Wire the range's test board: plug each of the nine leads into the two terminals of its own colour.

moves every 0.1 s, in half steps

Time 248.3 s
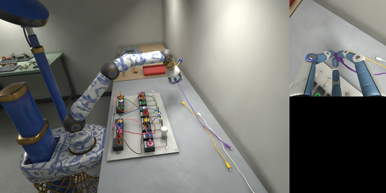C531 R541627516532587537528528408012t500481646i510501644m488499645e447578458

R378470540438450472500
R376488542438450472500
R374502544438450472500
R372516544440452474500
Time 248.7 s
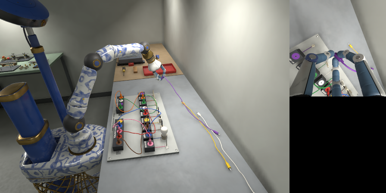C531 R515624523543590511560481422012t500481646i510501644m488499645e426567464

R374526542442454474500
R380544540446456476500
R386560538450460478500
R412574530458468482500
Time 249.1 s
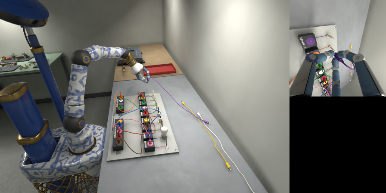C531 R494630530556583495572448454012t500481646i510501644m488499645e410564468

R440580520468474486500
R468572510482484492500
R484554502
R496528500
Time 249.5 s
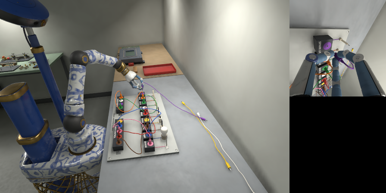C531 R483646533565575489572434476012t500481646i510501644m488499645e407567474

R500510500
hold
hold
hold
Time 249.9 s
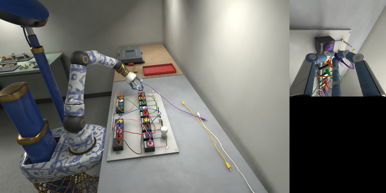C531 R482648533565575490572435476012t500481646i510501644m488499645e407567474

hold
hold
R496506502502502498500
R494512506502504496500
R494516504
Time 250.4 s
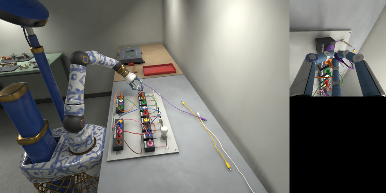C531 R482649534565575490571435475012t500481646i510501644m488499645e406568475

R498514502
R498514500
R500512500
R500512500
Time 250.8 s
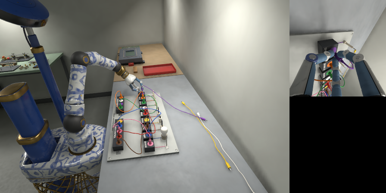C531 R482652534566574489570434474012t500481646i510501644m488499645e406569476

R500510500
R498508500
R500508500
R500508500
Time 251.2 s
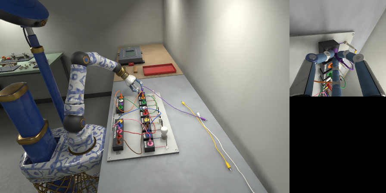C531 R481653534566574489570434474012t500481646i510502644m488500645e406569477

R500506500500500500500
Rt500497501
Rt500496501
Rt500495502i500502498m500502498
